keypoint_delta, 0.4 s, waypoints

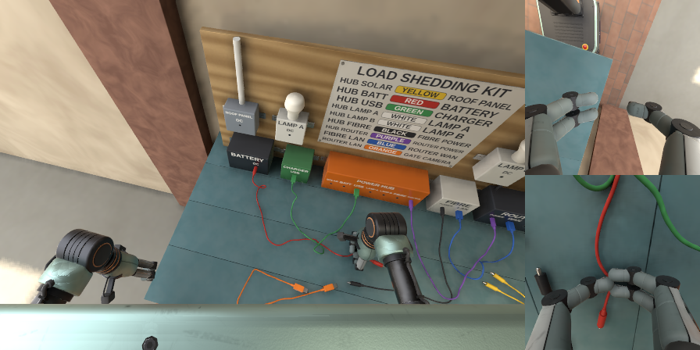R 288 816 213, 0 100 0, 18 0 98, 0, tips 0 -7 128, 12 3 129, -12 4 129. L -341 738 138, 0 100 0, -100 0 -1, 36, tips 0 27 130, 12 -26 130, -12 -26 131. Base. Head 0 58. Camera 817, 0 85 52, 100 0 0

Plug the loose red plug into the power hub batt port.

R500500500493500462507500537t500478503i500523501m500523501 L500500500505500500496500500t500500500i500500500m500499500 B500500500 E499499
